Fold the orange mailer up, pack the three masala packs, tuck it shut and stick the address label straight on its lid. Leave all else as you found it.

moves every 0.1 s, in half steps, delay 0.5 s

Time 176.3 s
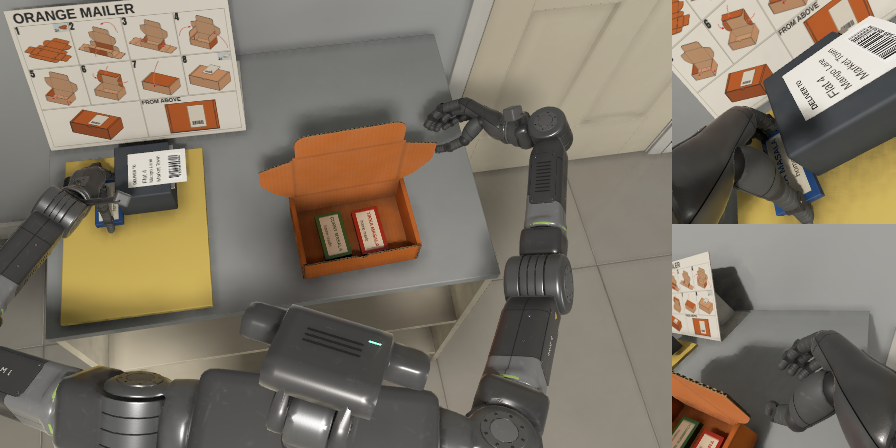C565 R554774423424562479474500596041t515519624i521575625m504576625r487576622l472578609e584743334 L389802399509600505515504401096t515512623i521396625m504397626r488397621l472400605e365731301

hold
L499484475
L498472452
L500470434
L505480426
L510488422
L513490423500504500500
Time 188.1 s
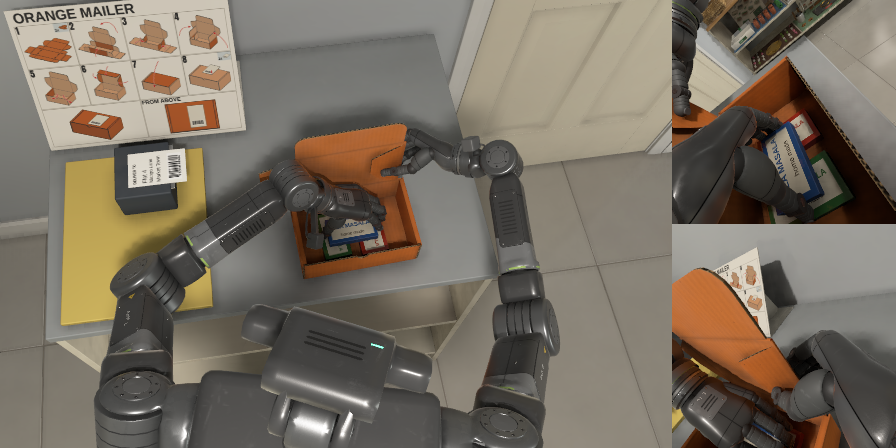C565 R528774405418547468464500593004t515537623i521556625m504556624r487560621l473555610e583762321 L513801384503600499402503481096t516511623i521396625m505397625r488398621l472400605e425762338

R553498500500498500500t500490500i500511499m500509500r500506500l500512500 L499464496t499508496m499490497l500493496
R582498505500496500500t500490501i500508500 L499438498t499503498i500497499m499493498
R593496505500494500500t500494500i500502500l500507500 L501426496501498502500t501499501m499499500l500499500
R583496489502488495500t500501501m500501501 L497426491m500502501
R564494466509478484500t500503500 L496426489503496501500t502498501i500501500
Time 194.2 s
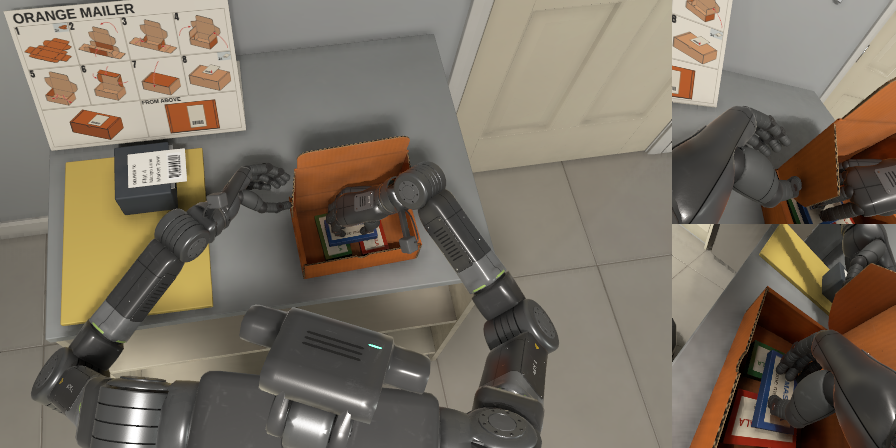C565 R513796381499600508400499501026t515526624i521568625m504567625r487570621l473571610e581764320 L480774391587547511513499401041t514481624i521425625m504425625r488424621l472422609e395774301

L527482510500508500500t500495500i500505500m500505500r500505500l500504500
Rt501500500 L528480513500508500500t501495500i500505500m500505500r500505500l500504500
L528478513500508500500t502496500i500503500m500505500r500505500l500504500
Rt501501500i500499500 L528476513500506500500t502495500i499500500m500505500r500505500l500505500
Rt501503500 L528476513500506500500t502495500i500499500m500499500r500505500l500505500
Rt501504500i500498500m500499500 L528478513t502494500m500499500r500505500l500505500
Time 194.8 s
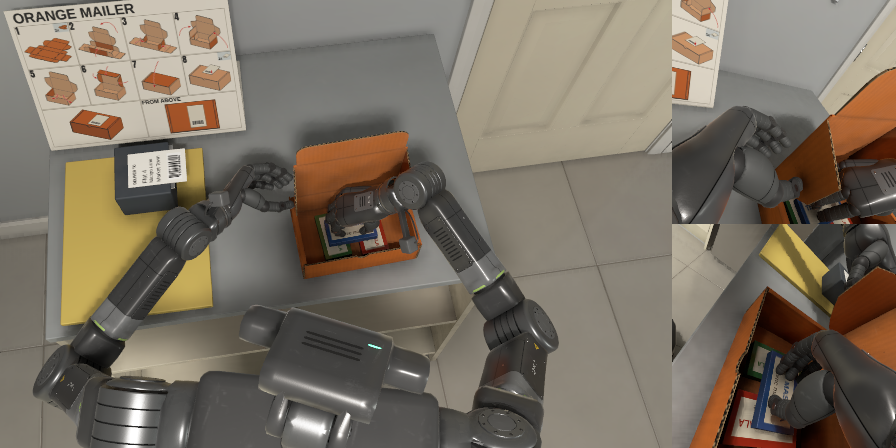C565 R513796381499600508400499501026t514526624i521567625m504568625r487570621l473571610e581765320 L481773391588547509511499401037t514480624i521429625m504429625r488428621l472425609e396774303

Rt501505500 L529478515500504500500t503495499i500504499m500503499r500504500l500506500
L528480518t503493498i500505499r500501500
Rt501503500i500499500 L522486515500502500500t503493498i500506499m500505499r500502499
Rt501502500m500501500 L512494510
Rt501501500i500499500 Lt502494499i500503499
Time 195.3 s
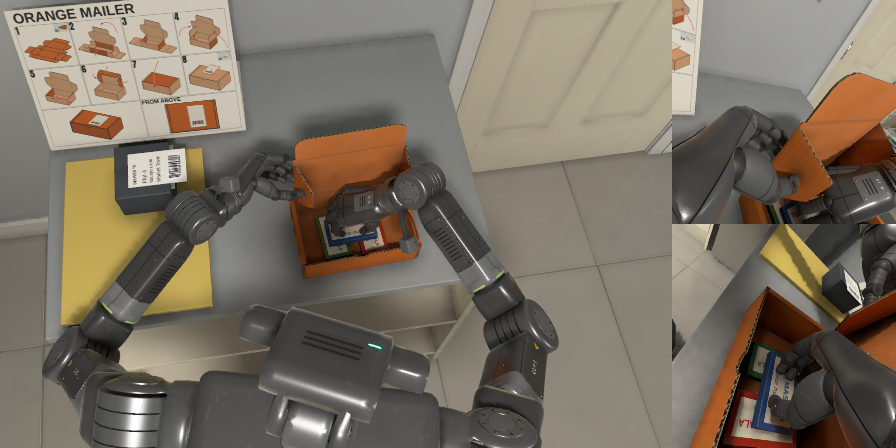C565 R513796381499600508400499501027t515526624i521568625m504568625r487570621l473571610e581765320 L487768394588547504505499400029t512476624i521431626m504433626r488435622l472431610e399772310

Rt501500500 L501500504t502493499i500503499m500502499l500501500
L501500504t502492498i500504499
Rt501499500i500500501 L500498506t501492498i500505499m500503499l500502500
Lt501492498i500505499m500503500
Rt501500500 Lt501492498i500505499
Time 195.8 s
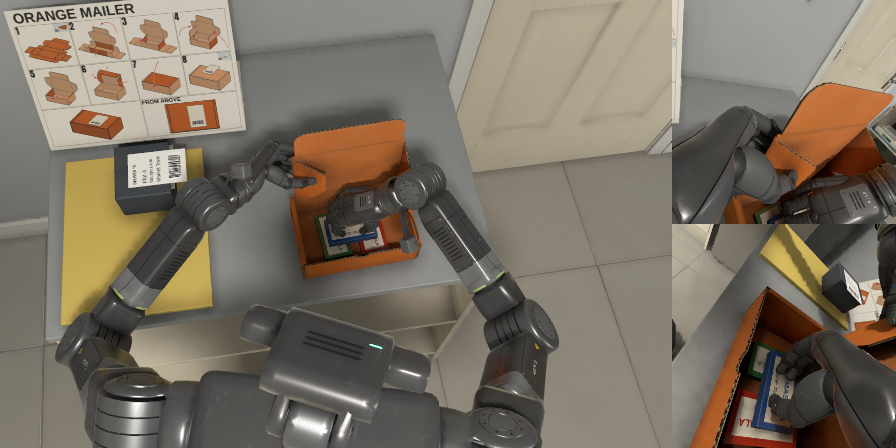C565 R513796381499600508400499501026t515527624i521568625m504568625r487570621l473571610e581765320 L492764397588547502503499400019t514471623i521436625m504437625r488438621l472437609e403772316

Ri500501500 Li500505499m500502500
Lt501492498i500506499m500503499
Lt500492497i499506498r500501500
Rt501502500i500499500 Lt500490497i499508498m500505499l500502500
Rt501503500m500499500 Lt500490497i499508498m500505499l500503500
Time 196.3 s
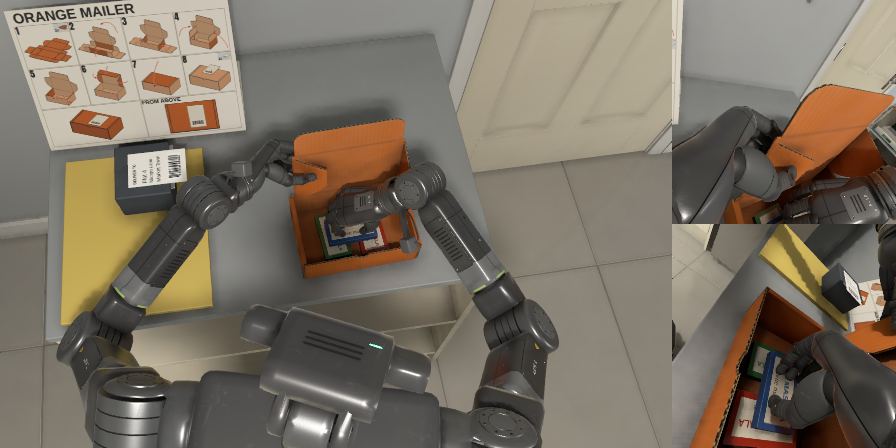C565 R513796381498600508400498501027t515526624i521567625m504568625r487570621l473571610e581765320 L493764398588547502503499400012t514466623i521439624m504439624r488438621l472439609e403772317

R503514497t501504500i500498500 Lt500490497i500508498r500501500
R504480494t501502500i499500500m500501500r500501500l499502500 L500502500m501505498l500502500
R504436492t501496500i500504500m500505500r500504501l499504500 L500504500t500489496i500508497l500502500
R503392486t500491501i500508500m500507500r500506500l500506500 L500506500m500505498r500501500
R506378475501502502500t500490501m500506500l500505500 L501508497t500486495i500509497m500506498
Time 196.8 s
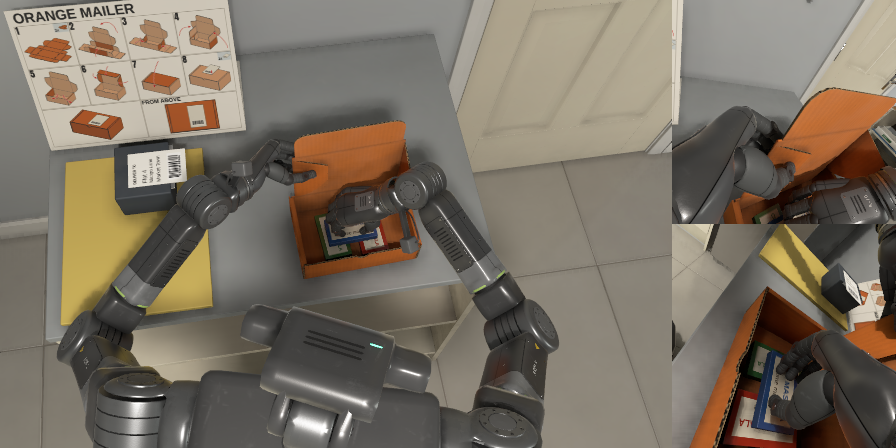C565 R513796381498600508400498501026t515526623i521568625m504568625r487570621l473571610e581765320 L493764398588547502503499400005t514462622i520442624m504442624r488439621l472440609e403772317

R505388479502516512500m500504500r500503500 Lt500483494i499511496m500506497r500502500
R501402496504538528500 L501508496t500481493i499512496m501507497
R498414507505552538500t500499500 Lt500481492i499512495r500502499
R497418510506556540500 Lt500481492i500514495m500508496r500502499l500502500
R497416510507558542500 Lm500509496
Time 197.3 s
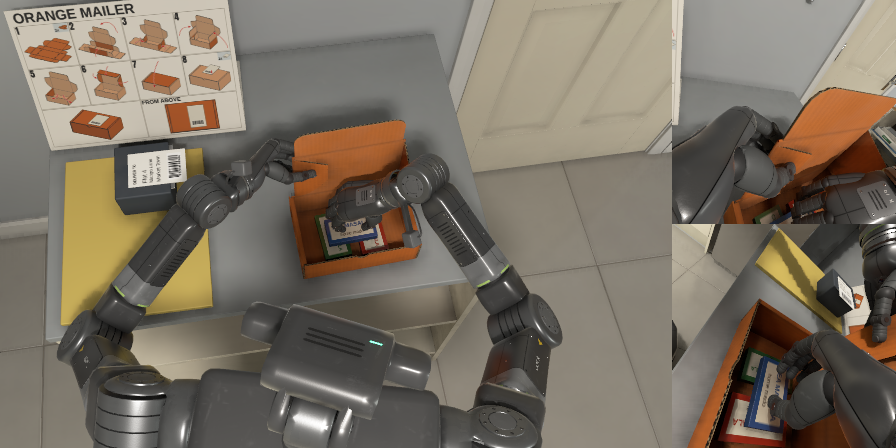C565 R514786380499600507400499501032t515524624i521571625m504572625r487573622l472575610e583762322 L492764398588547502503499400004t515462622i521443624m504444624r488440621l472444609e403772316

R495416510507558542500
R495418510507558542500
R493418511508558542500e468536482
R493418509508558542500e453538487
R493418509507558542500e435536496
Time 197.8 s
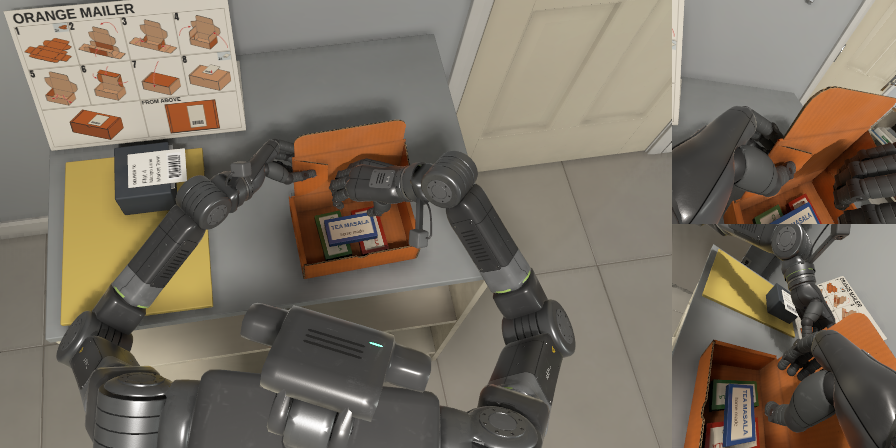C565 R513763379481597514407477529043t515518624i521575625m504576625r487576622l472578610e588762318 L492765398588547503503500400003t515461622i521443625m505444624r488443620l472444610e403772316

R489418523506556540500 Lt498480492i498513495
R483422542505552538500e432502531
R474440575505536526500e471466555
R466462606e506434570
R468494618501506502500e507438561
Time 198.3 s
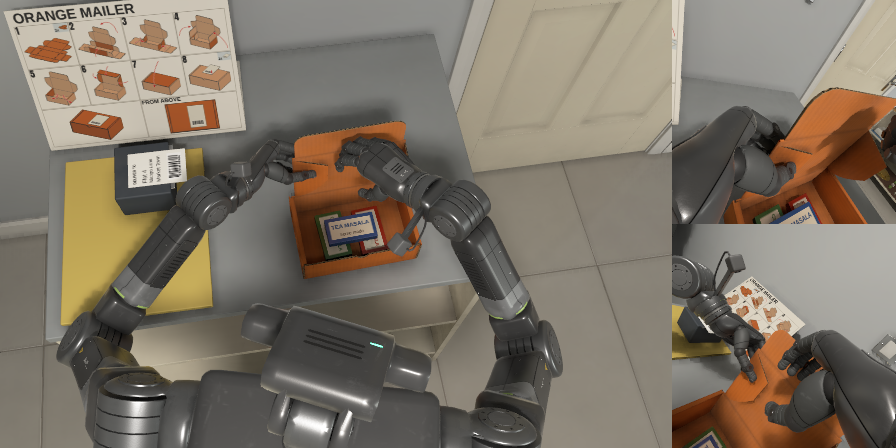C565 R511743383460585534444448564043t515518624i521575625m504576625r487576622l472578610e584770313 L492765398588547503503500400003t515462623i522443625m505445624r488443620l472446609e403772316

R473522608e497458539
R481536571e495484515
R492532531e502500499
R503522486
R510518456
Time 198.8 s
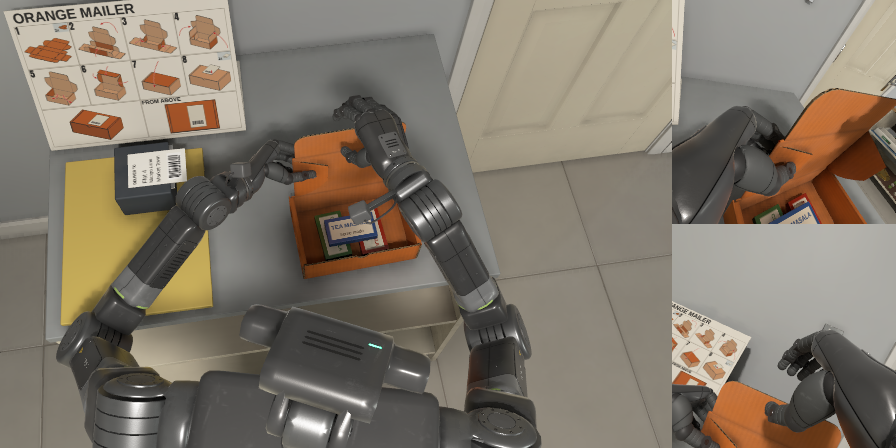C565 R506726396454572552484436575043t515518624i521575625m504576625r487576622l472578610e573767322 L492765398589546503503500400003t515461623i521443625m505444624r488443620l472446609e403772316

R512520438
R513526436
R513534440496500499500t500493500
R510542445491500499500t499491500
R510552456483500495500 L499508504498500501500t499478491i499509496m500509495l501501499
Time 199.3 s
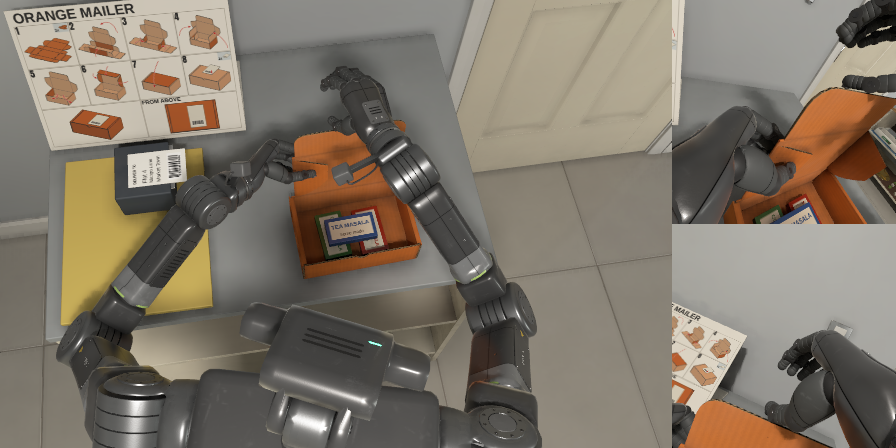C565 R502731411455572553485436575041t515519624i521575625m504576625r487576622l472578610e573762326 L492765398589546502503500400003t515462623i521443625m505445624r488443620l472446609e403772316

R508560468476498494500t497490500
R507546483479498495500
Rt496492501
L499506504
R502506499t496490501
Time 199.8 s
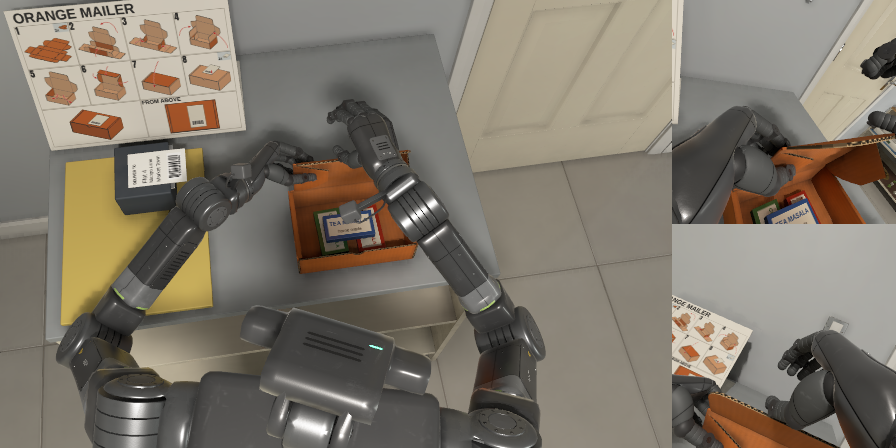C565 R504736396455573552485437576038t517523624i521575625m504576625r487576622l472578610e578768317 L493765397588547502503500400003t513464624i521446624m505445624r488443620l472445610e403772316

Rt496490501
R506508500495502498500t495490500 Li500507497
R519508500484508497500
R532514499475512496500t495489500
R535528502473508495500
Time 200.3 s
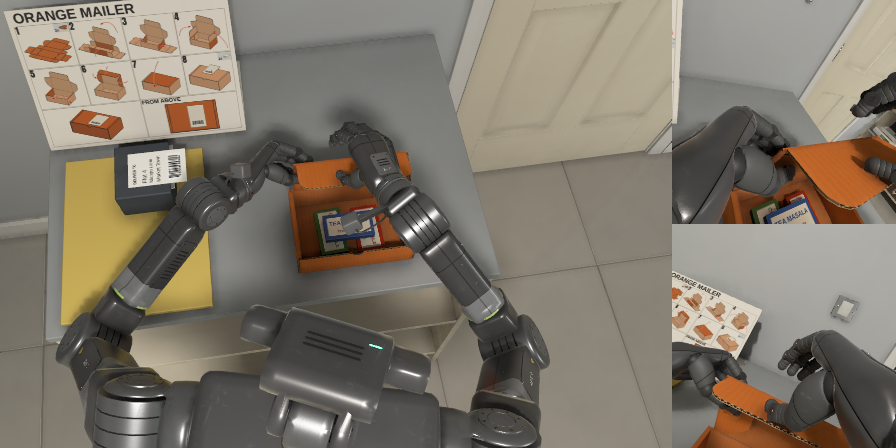C565 R505743391456579543483446583040t517520624i521575625m504576625r487576622l472578610e579770315 L493765397589546502502499400003t512464624i520447624m504445624r488443620l472445609e403772316

R533542509473502495500
R529546515473500495500
R528542520468500494500
R524534521466500493500t497497500
R521524518468500494500t497500500
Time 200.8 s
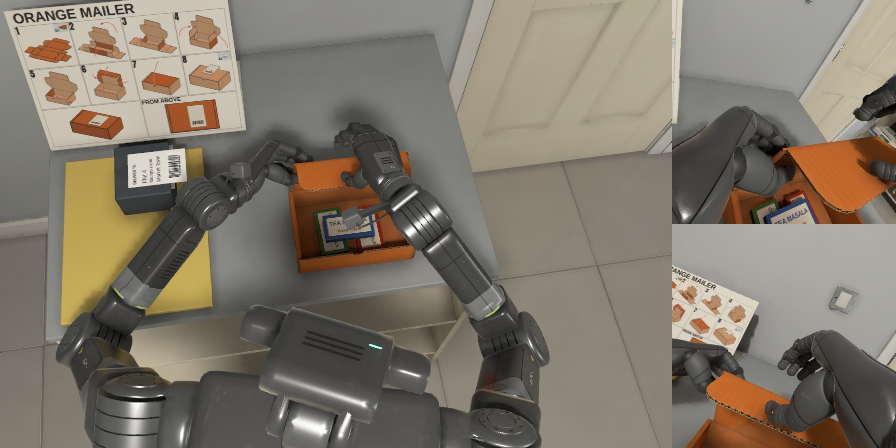C565 R508744391459583538487453587042t515518624i521575625m504576625r487576622l472578610e579769316 L493765397589546502502499400003t512464624i521447624m504445624r487443620l472445609e403772316

Rt500505500i500498500m500499500r500499500l500498500
R506506504t501518498i500492499m500496499r500498500l500495500
Rt502528495i500487498m500493499r500497499
Rt502527495r500496499 Lt501478491m501510495l499501500
Rt501517497i499488498m500493499l500498500
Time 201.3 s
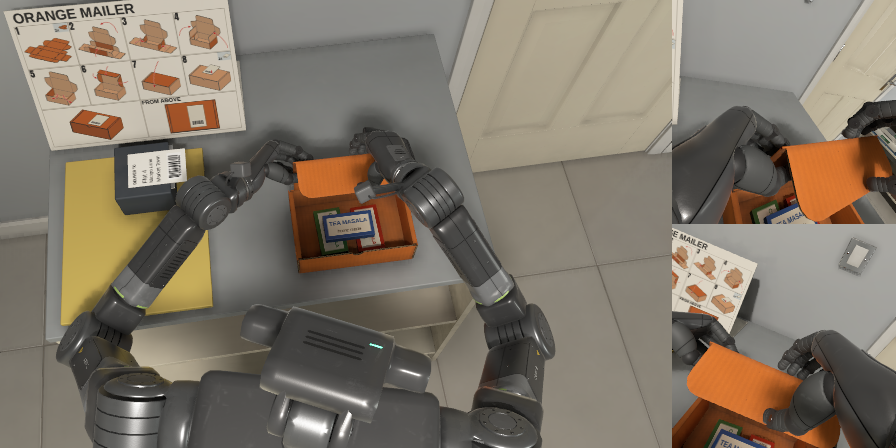C565 R515753394463591518487476596051t514510624i521575625m504576625r487576622l472578610e581765320 L492765398589546502503499400003t512463624i521446624m504445624r487443620l472445609e403772316

Rt500504500i499491499r500499500l500494500
R499502498498498501500t499497501i500493499 Lt500489496i500504499m500505498l500501500
Rt499494501i500495499m500497500 L500504500t499500500i500499500m499500500l501500500
R499504498497500499500t499493501i500497499l500499499 L498502501t500501500m499499500r500499500l500499500
R500504500497500499500t499493501i500499500m501500500l500499499 L498500501i500497500m500498500r500498500l499498500
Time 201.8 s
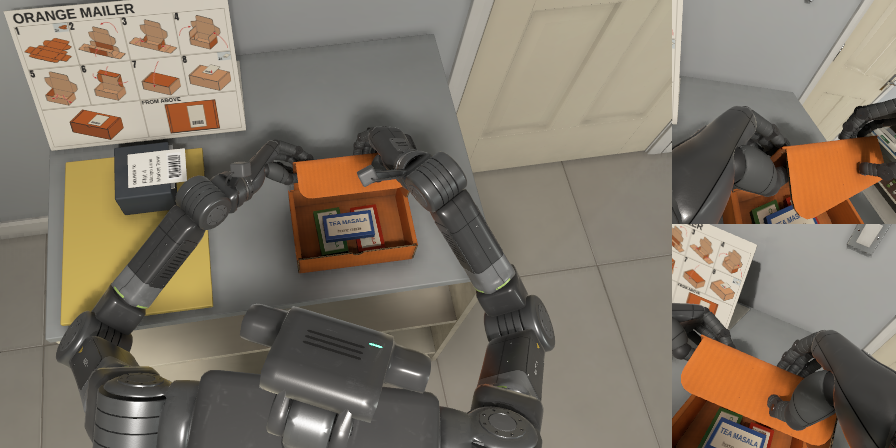C565 R516755395464593510486484598028t516529622i521572625m504573625r487574621l472573610e580763322 L492765398589546502502499400003t512463624i521446624m504445624r487443620l472445609e403772316

R500504500496500499500t498496501i500498500m500498500 L497498499t500500499i500497500m500497500r500497500l499497500
R500504500r500501501 L499496498t500501499i500496500m500496500r500496500l500497500
R499504498t498498501 L478496493t501507500i500490501m500491501r500490501l501488500
Ri500499500m500499500 L440496485t502509500i500488501m500489501r500489501l500488500
Rr500499500 L405498479501502502500t503509500m500491501r500492501l500492500
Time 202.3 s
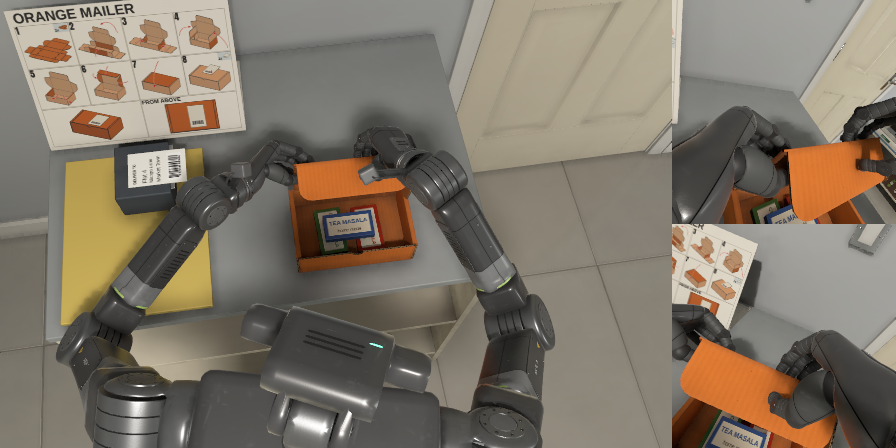C565 R516755395464593509486485598026t517528623i521568625m504569625r487573621l472568609e580762322 L492765397588547502502499400006t512467624i521446624m504445624r488443620l472444609e403772316

Rt498496500i500506500m500506500r500502500l500508501 L394498472501506502500t502505500l500494500
R499504498500500500500i500508500m500508500l500511500 L403498467501518508500t501500500i500498500m500498500
Rt499499500i500504500m500504500r500499500l500506500 L425498461502534518500t500498500
Rt499497500i500504500m500504500r500501500l500504500 L444498456503546527500
Rt499497500 L463498462502544525500
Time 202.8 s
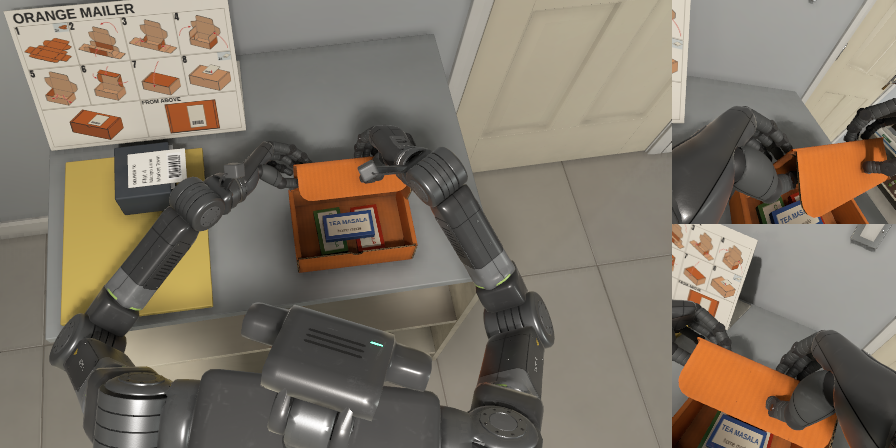C565 R516755395464593507486487598029t517523624i521567625m504568625r487574622l472568609e580762323 L488765396588547502503499400024t513474624i521436625m504435625r487433621l472433610e399770314

Rt498496501l500502500
L497498492499510504500
hold
hold
R504500499t498500500 L495496491499510504500
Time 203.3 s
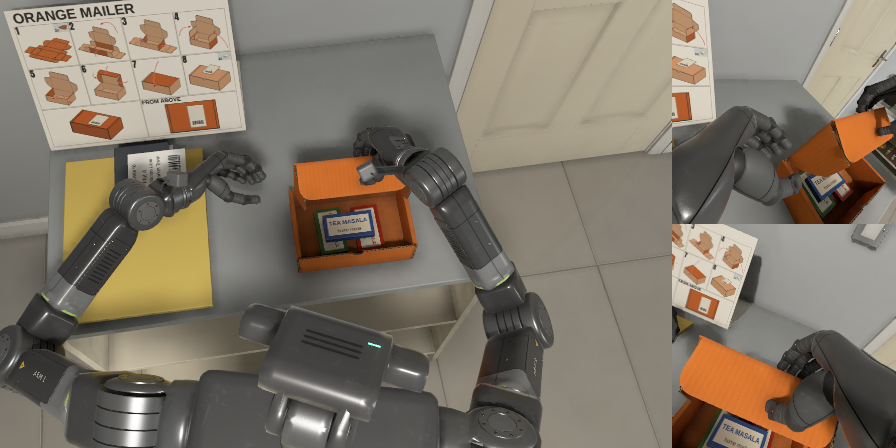C565 R516755395465593507486488598038t516520624i521573625m504574625r487574622l472576609e580762323 L466765388582556487484499401032t515477624i521431625m504430625r487430621l472428610e380757307

R504500501 L488494483501522510500
Rt498501499 L477494470502536518500
L474496463502542523500
Rt498502499 L479496471502532518500
hold
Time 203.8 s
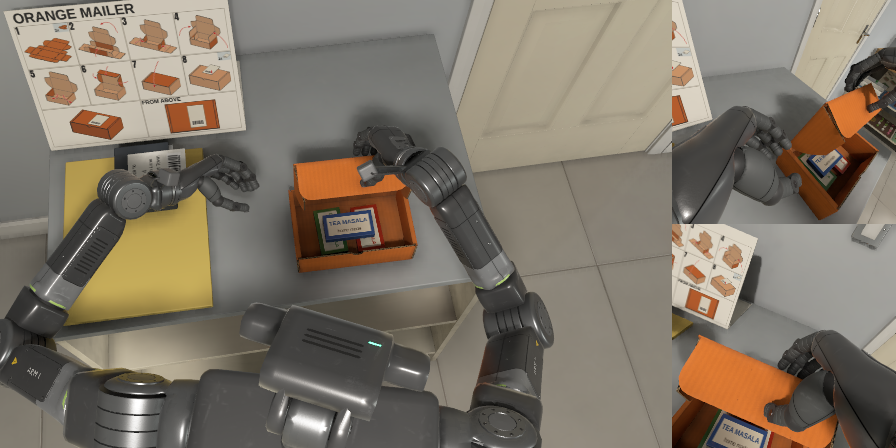C565 R516756395465593507486488598044t515516625i521576625m504576625r487576622l472578609e580762323 L464765384576561477473498404031t515477624i521431625m504430625r487430621l472428610e378754308

hold
Rt497501500
Rt497501500
hold
hold
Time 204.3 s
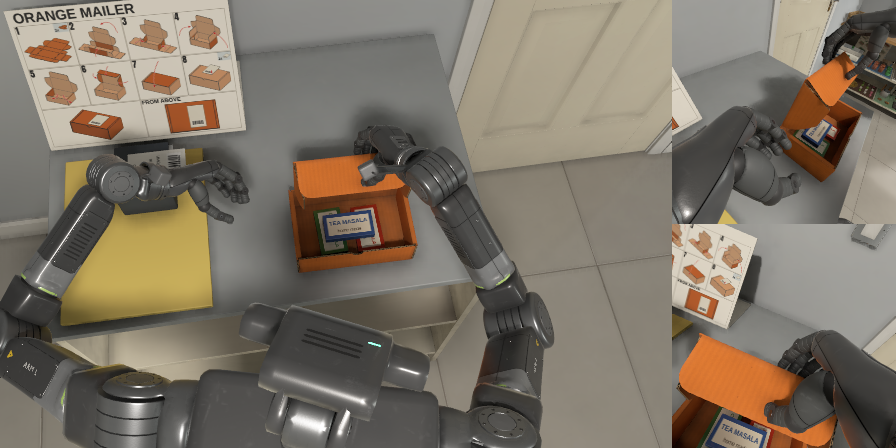C565 R517755395465593507486488598044t516517624i521576625m504576625r487576622l472578609e580762323 L458765378560570461451494413031t515477624i521431625m504430625r487430621l472428610e377750311

Rt497502500 L506500500
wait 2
L502498499
Rt498501500
hold
R503506490503500501500
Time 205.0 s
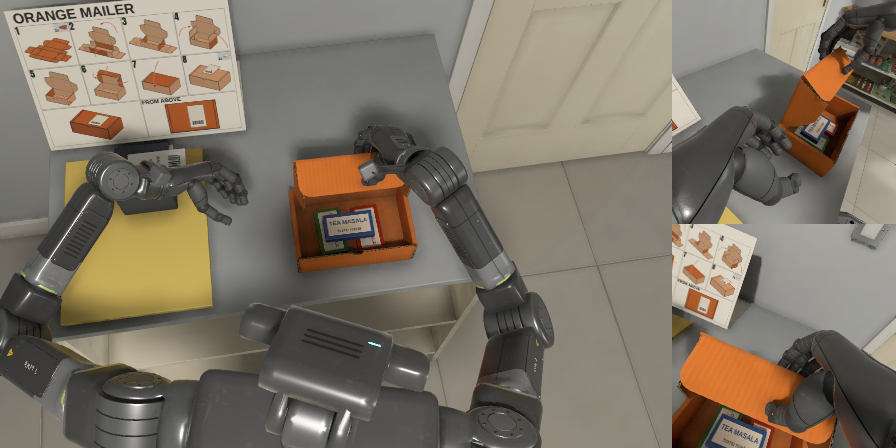C565 R517755395465593507486488598043t515518624i521576625m504576625r487576622l472578609e580762323 L458765378559571460449494414031t515477624i521431625m504430625r487430621l472428610e378750312

R507518472509500501500t499500500
R508532457513500502500
R508540450515502501500
R507546453515500501500
R506548457513500502500
R507550459514500503500
R505550460518500502500
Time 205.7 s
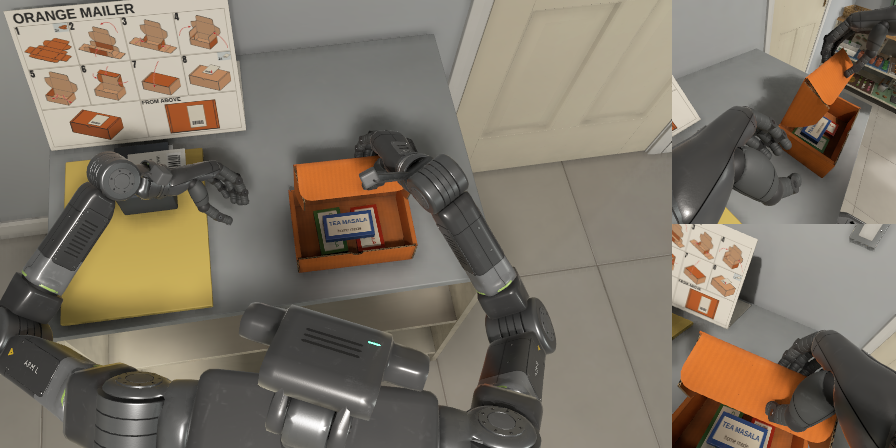C565 R517757393464593509486485598043t515518624i521576625m504576625r487576622l472578609e581764321 L458765378559571460449494414031t515477624i521431625m504430625r487430621l472428610e378750312

R505552460522500503500t498503500
R506556462527500503500t498504500
R506558464531500504500t498505500m500498500r500499499
R506560468534498505500t499506500r500498499
R504550475529498504500t499507500
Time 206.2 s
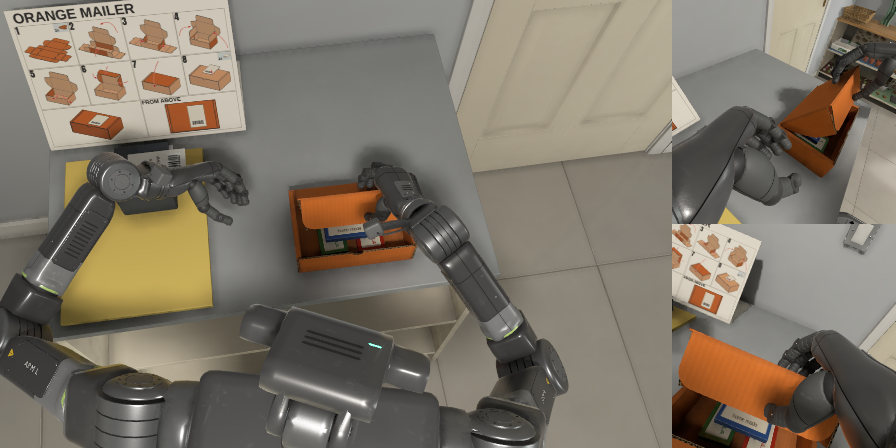C565 R519767382463591520488474596045t515516624i521576625m504576625r487577622l472578609e587773305 L458765378559571460449494414031t515477624i521431625m504430625r487430621l472428610e378750312

R502532487t500508500m501497501
R501512496507500502500t500508499r500497500
Rt501508499m501496500
Rm500495499r500496500
R500502500497500499500t501506499i500502501m500497499r500498500l500502500
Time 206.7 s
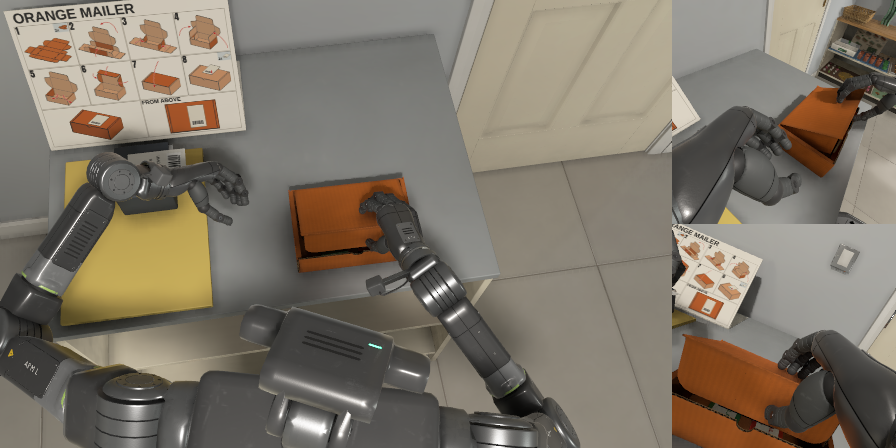C565 R520779375460582541488451586047t514515625i521576625m504577625r487578621l472578609e590781282 L458765377559571461449494414031t515477624i521431625m504430625r487430621l472428610e378750312

R498498501486502497500t501503499i500505501m500500499r500501500l500505500
R497492499473504490500i500504500m500501499r500502500l500504500
R497488499466504487500t501502499r500502500
R499490496463504486500m499500499
R501500491464504487500t501498500
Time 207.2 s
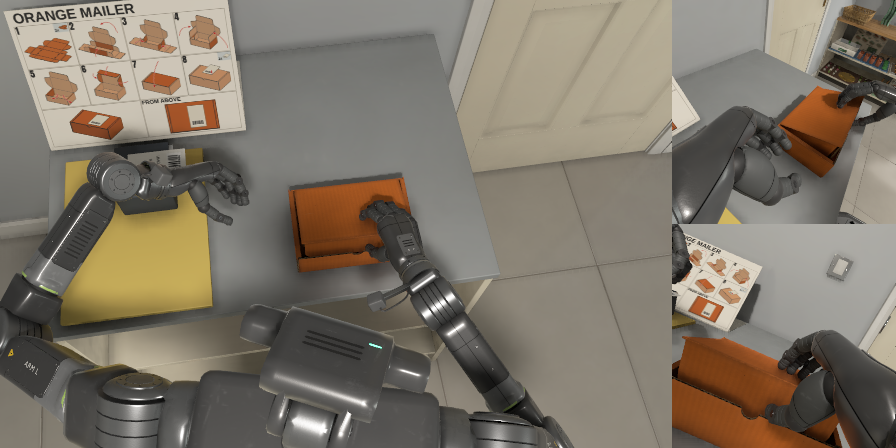C565 R520782374460580545488447584046t514516625i521576625m505578626r487578621l472579609e590782274 L458765377559571461449494414031t515477624i521431625m504430625r487430621l472428610e378750312

R501514485464504487500t500496500
R500530481472504480500
R500540481482504474500t500497500m500497500
R500532487492502477500
L502498499
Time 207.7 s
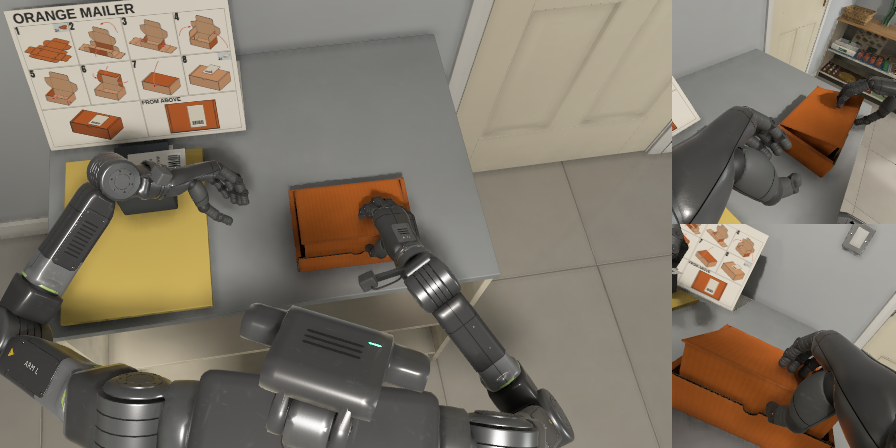C565 R520780373469591527487468594048t515518624i521580625m504581625r488581622l472583609e588781285 L458765378559571460449494414031t515477624i521431625m504430625r487430621l472428610e378750312

hold
hold
R510468503498492501500 L489494527499524520500
R520440508497480499500 L475490554499548539500
R538438523499460498500m500501500 L467484575501564551500
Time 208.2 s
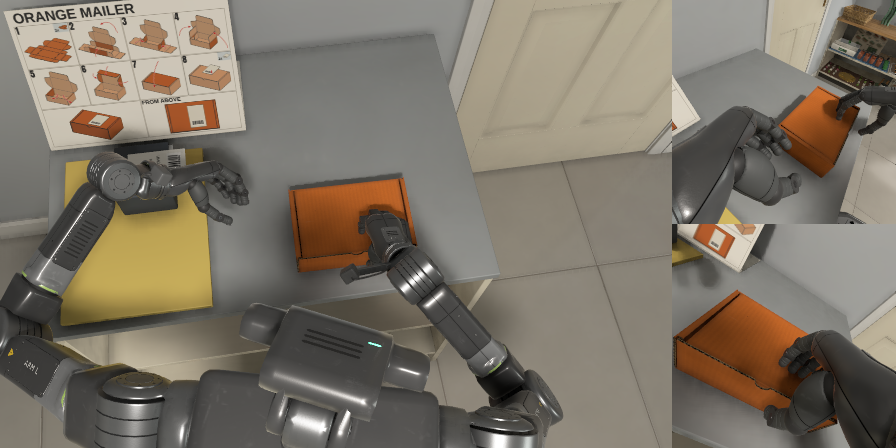C565 R520787369484598512487486598051t515514624i521580625m504580625r488581621l472583609e585780293 L458765378559571460449494414031t515477624i521431625m504430625r487430621l472428610e378750312

R553468530499444496500 L469490573504564554500
R563484533499434496500 L469494568509564554500
R562486531499432496500 L467500563513566553500
R562486531499434496500 L464508560518566551500
R560488532499434496500 L461514558522566550500
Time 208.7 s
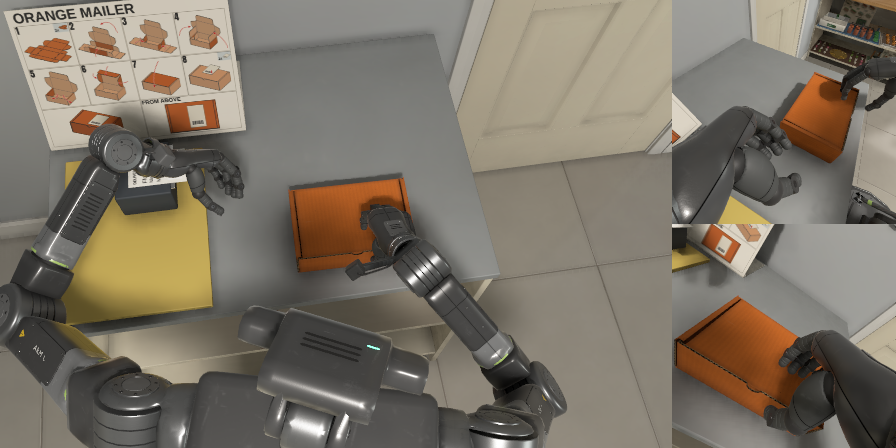C565 R522780369485598510478487597051t515513624i521580625m504579625r488581621l472583609e586778297 L454765383539578451435485425031t515477624i521431625m504430625r487430621l472428610e383748321

R560488532499434496500 L461520558526564548500
R558490530499432496500 L461530557529564545500
R558490530498432494500 L464554547527554535500
R552490528500436494500 L467572533522542526500
R534490518501458497500 L478558516512524515500
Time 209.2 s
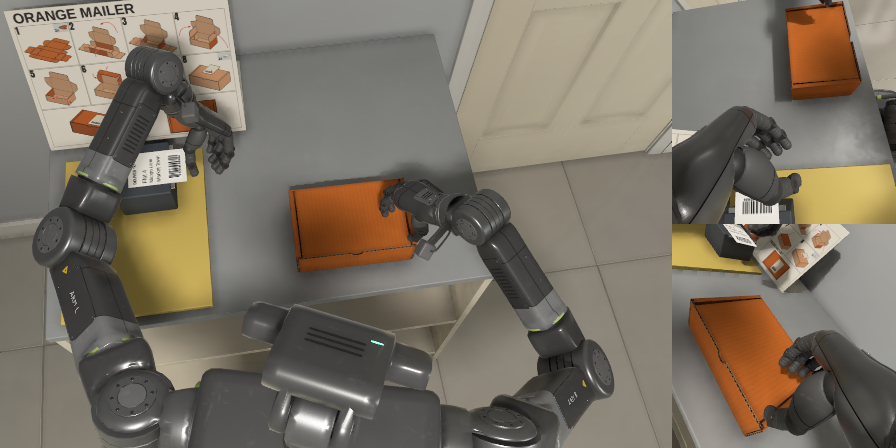C565 R536777377487599500431490572052t515513624i521580625m504580625r488581621l472583609e601764303 L443765400476585454418457464031t515477624i521431625m504430625r487430621l472428610e403733346

hold
R501498497500496500500
hold
hold
hold
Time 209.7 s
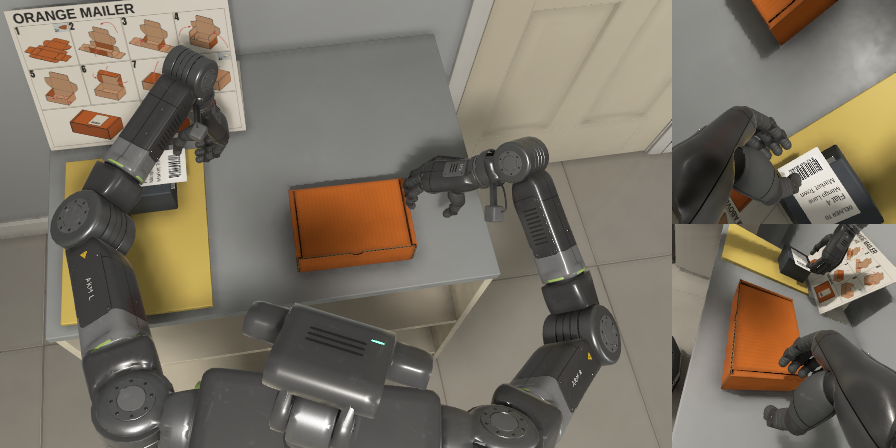C565 R550775385492599493404494526052t515513624i521580625m504580625r488581621l472583609e602753315 L433777413437577489424436489031t515477624i521431625m504430625r487430621l472428610e410730351

R500498500
R503500501 L497498499
L497498497
hold
hold
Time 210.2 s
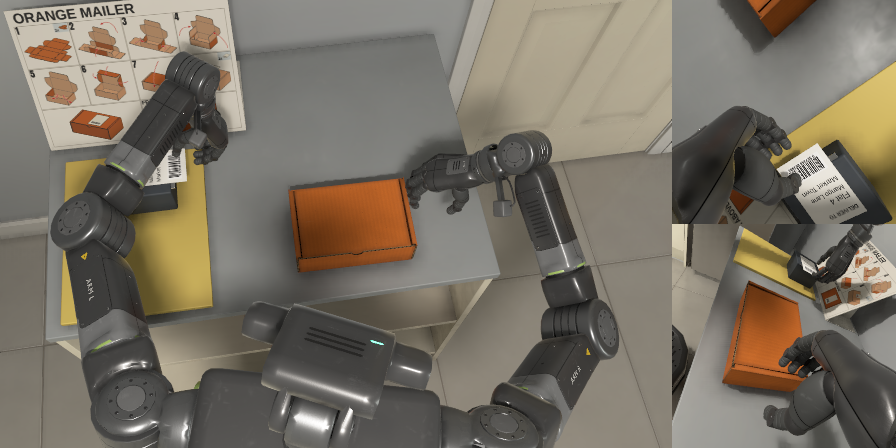C565 R551775385492599493403494522052t515513624i521580625m504580625r488581621l472583609e601752317 L432778413436576491424435490031t515477624i521431625m504430625r487430621l472428610e410731350

hold
Rt500506500i500494500m500495500r500494500l500494500 L499514498
Rt500511500i500489500m500489500r500489500l500489500 L497530497
Rt500512500i500488500m500489500r500488500l500488500 L490536495
Rt500503500i500499500m501500500r500496500l500496500 L479528495
Rt501511498i500495499m500499500r500497500l500497500 L466514495502498499500
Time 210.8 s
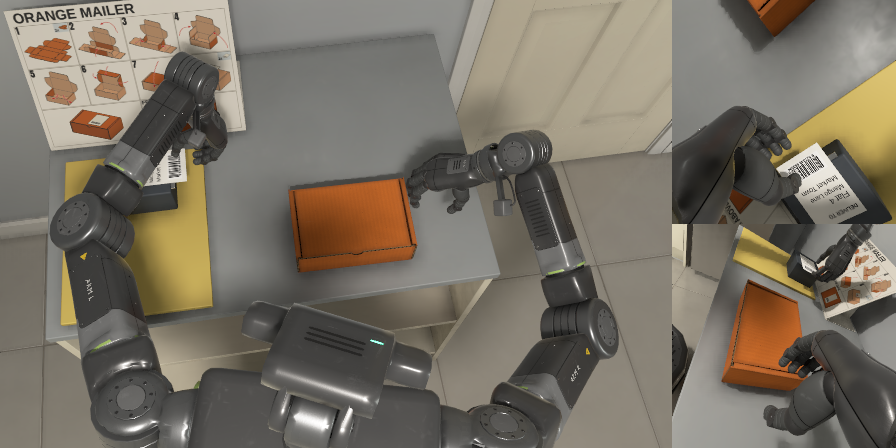C565 R551775385492599493403494522052t515513624i521580625m504580625r488581621l472583609e601751317 L432778413436576491424435490031t515477624i521431625m504430625r487430621l472428610e409731350

Rt500501500i500498500m500497500 L461504493
Rt500502500m500496500 L472498493
Rt500500501m500499500 L488498496
Rt501512497i500494498m500498499
Rt500501500i500499500m500499500
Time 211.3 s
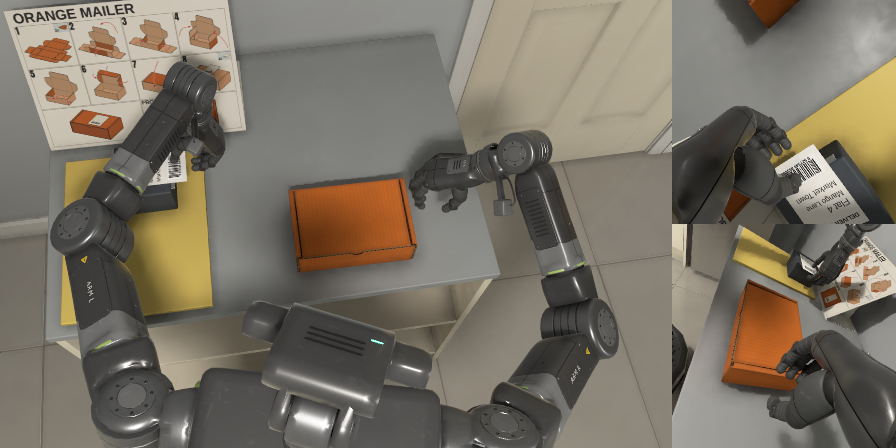C565 R551775385492599493403494522033t515524624i521571625m504572625r488570622l473572609e601751317 L430785413436576491424435490031t515477624i521431625m504430625r487430621l472428610e409734349

Rt500506499i500496500m500497500
Rt499493502i500503501m500500501
hold
R499496496 L501496496
hold
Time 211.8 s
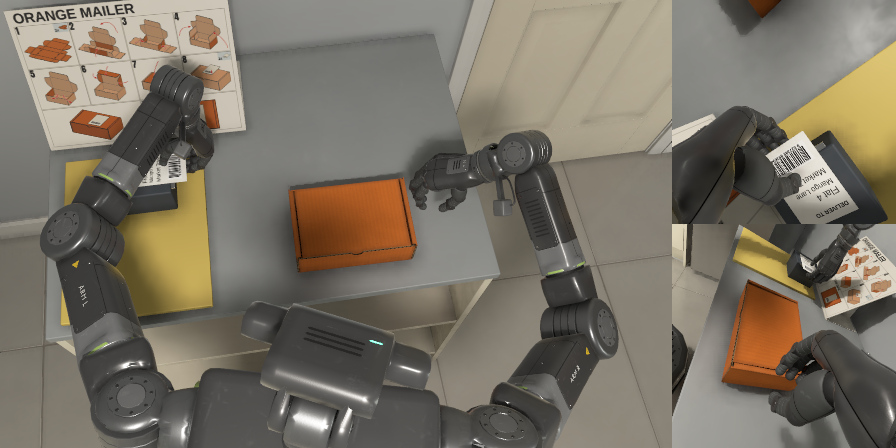C565 R551775385492599493403494522019t516533623i521565624m504568625r488568622l473570609e601751317 L425785412436577491424436489031t515477624i521431625m504430625r487430621l472428610e405734347

hold
L499498498
hold
hold
L502494499t500495500i500503500m500505500r500504500l500505500
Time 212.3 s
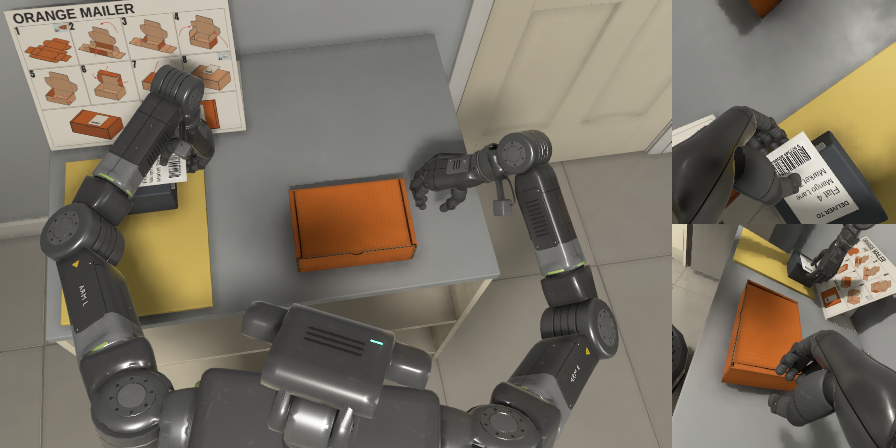C565 R551775385492599493403494522025t515527624i521567625m504567625r488568622l473570609e601751317 L425785412436577491424436489031t515477624i521431625m504430625r487430621l472428610e405734347

L504492499
L504490499i500503500m500505500r500504500l500505500
L506490498t500496500i500503500m500505500r500504500l500506500
L506492498i500503500m500505500r500504500l500506500
L506492498t500496500i500503500m500505500r500504500l500507500
L506494500t500496500i500504500m500505500r500504500l500507499
L508494499m500505500r500504500l500507499
L508496499t500496500i500504500m500505500r500504500l500506500
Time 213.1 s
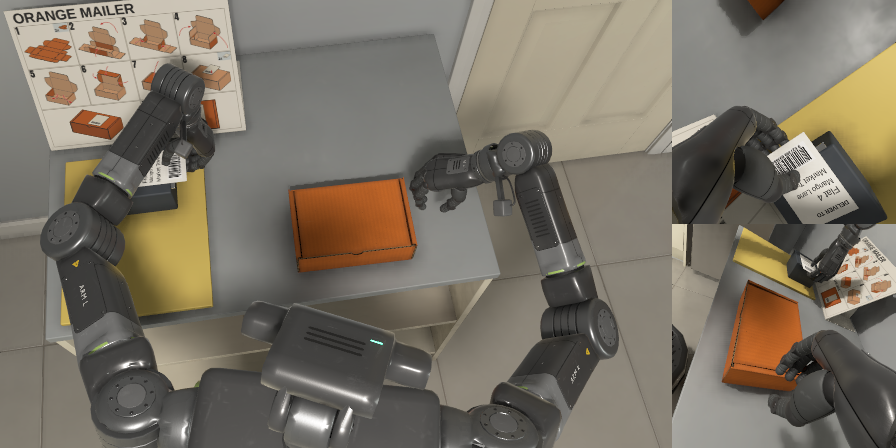C565 R551775385492599493403494522025t515527624i521567625m504567625r488568622l473570609e601751317 L425784412436577491424436489023t515472624i521433625m504435625r487434621l472432610e405734348

L506496498t500496500i500504500m500505500r500504500l500504500e501492502
L504496499t499496500m500505500r500504500
Lt499496500i500504500m500504500r500505500
Lt500496500i500504500r500505500
Lt500501500i500504500r500504500
